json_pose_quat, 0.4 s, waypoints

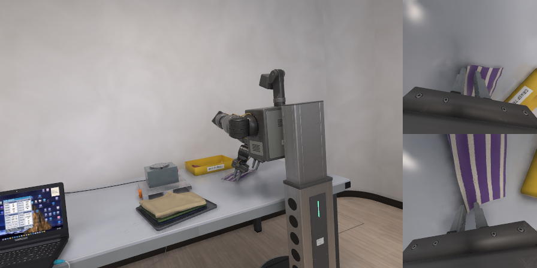R 520 -109 29, 36 19 -92, 81 43 40, 20. L 395 127 29, 35 20 -91, 81 43 40, 20. Base. Camera -1008 878 545, 93 -35 -12, -36 -93 -11
{"right": {"position": [0.520, -0.109, 0.029], "rotation": [0.107, 0.503, 0.840, 0.175], "gripper": 0.020}, "left": {"position": [0.395, 0.127, 0.029], "rotation": [0.104, 0.502, 0.840, 0.179], "gripper": 0.020}, "base": [0.000, 0.000, 0.000]}

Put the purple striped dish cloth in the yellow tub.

{"right": {"position": [0.521, -0.109, 0.076], "rotation": [0.069, 0.509, 0.851, 0.111]}, "left": {"position": [0.395, 0.128, 0.076], "rotation": [0.071, 0.508, 0.851, 0.114]}}
